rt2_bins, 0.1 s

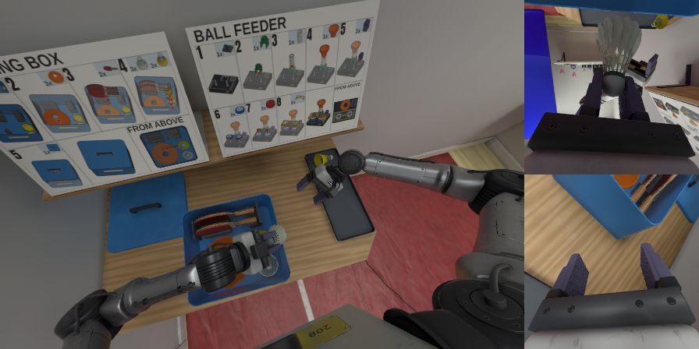R 351 -245 1015, -12 72 -68, 67 57 48, 74. L 246 -60 1087, 9 -82 -57, 98 -3 19, 25. Base. Head -21 67. Camera 215 -21 1654, 37 -14 -92, -35 -94 0

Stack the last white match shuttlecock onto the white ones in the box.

0 132 120 118 116 106 148 55 122 130 126 144 125 111 197 128 128 128 128 128
